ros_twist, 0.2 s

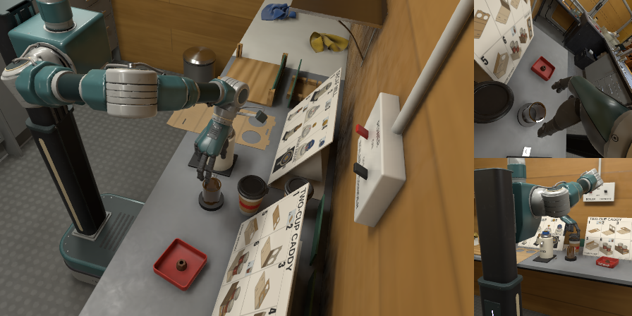R 515 -93 169, -1 0 -100, -24 -97 0, 92, tips 15 -7 125, 24 101 126, 6 100 126, -10 40 66, -21 39 59. Base. Camera 690 -745 912, -12 68 -72, 96 25 8

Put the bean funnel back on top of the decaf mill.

twist: {linear: {x: -0.003, y: -0.001, z: -0.173}, angular: {x: -0.03, y: 0.03, z: 0.51}}
gripper: {position: 0.092}
thumb: {thumb_x: 0.000, thumb_y: 0.000, thumb_z: 0.000}
index: {index_x: 0.000, index_y: 0.000, index_z: 0.000}
middle: {middle_x: 0.000, middle_y: 0.000, middle_z: 0.000}
ring: {ring_x: 0.000, ring_y: 0.000, ring_z: 0.000}
little: {little_x: 0.000, little_y: 0.000, little_z: 0.000}
cmd_vel: {linear: {x: 0.000, y: 0.000}, angular: {z: 0.00}}
